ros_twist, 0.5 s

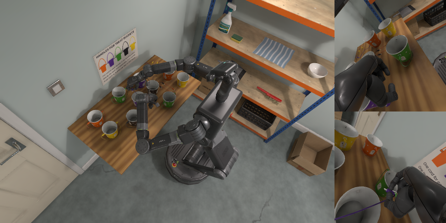R 625 118 949, 11 14 -98, 63 76 18, 0, tips 18 36 106, 19 54 108, 6 45 62, -10 43 56, -22 42 51. L 411 114 938, -6 -1 -100, -17 99 0, 12, tips 17 -28 106, 17 -66 108, 7 -43 74, -10 -40 66, -21 -39 60. Base. Camera -79 730 2143, 26 -45 -85, -80 -60 7

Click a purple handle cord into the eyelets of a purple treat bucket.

right_twist: {linear: {x: 0.000, y: 0.000, z: 0.000}, angular: {x: 0.00, y: 0.00, z: 0.00}}
right_gripper: {position: 0.000}
right_thumb: {thumb_x: 0.000, thumb_y: 0.000, thumb_z: 0.000}
right_index: {index_x: 0.000, index_y: 0.000, index_z: 0.000}
right_middle: {middle_x: 0.000, middle_y: 0.000, middle_z: 0.000}
right_ring: {ring_x: 0.000, ring_y: 0.000, ring_z: 0.000}
right_little: {little_x: 0.000, little_y: 0.000, little_z: 0.000}
left_twist: {linear: {x: 0.000, y: 0.000, z: 0.000}, angular: {x: 0.00, y: 0.00, z: 0.00}}
left_gripper: {position: 0.011}
left_thumb: {thumb_x: 0.000, thumb_y: 0.000, thumb_z: 0.000}
left_index: {index_x: 0.000, index_y: 0.000, index_z: 0.000}
left_middle: {middle_x: 0.000, middle_y: 0.000, middle_z: 0.000}
left_ring: {ring_x: 0.000, ring_y: 0.000, ring_z: 0.000}
left_little: {little_x: 0.000, little_y: 0.000, little_z: 0.000}
cmd_vel: {linear: {x: 0.000, y: 0.000}, angular: {z: 0.000}}
